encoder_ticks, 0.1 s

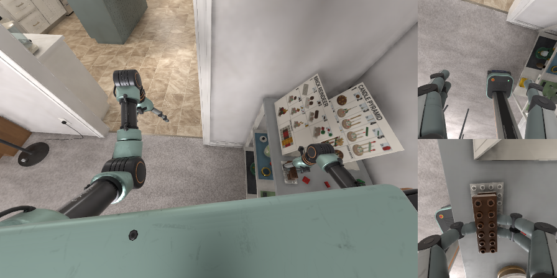R joints -16 42 87 43 -72 97, 324 -483 43, 0 0 -100, -16 -99 0, 26, tips 0 -23 129, 12 20 131, -12 20 130. L joints 34 -1 79 -1 -113 90, 577 227 247, 0 0 -100, 0 -100 0, 126, tips 0 75 145, 12 -74 147, -12 -74 147. Torso joints 945. Base. Camera 118 -8 832, 49 -5 -87, -10 -99 0
1865,2524,3036,2532,1233,3150,26,0,-23,129,12,20,131,-12,20,130,2434,2032,2944,2034,765,3076,126,0,75,145,12,-74,147,-12,-74,147,945,0,0,2048

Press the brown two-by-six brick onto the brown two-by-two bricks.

1867,2521,3023,2532,1245,3141,11,0,-9,123,12,8,126,-12,8,126,2434,2032,2944,2034,765,3076,126,0,75,145,12,-74,147,-12,-74,147,945,0,0,2048
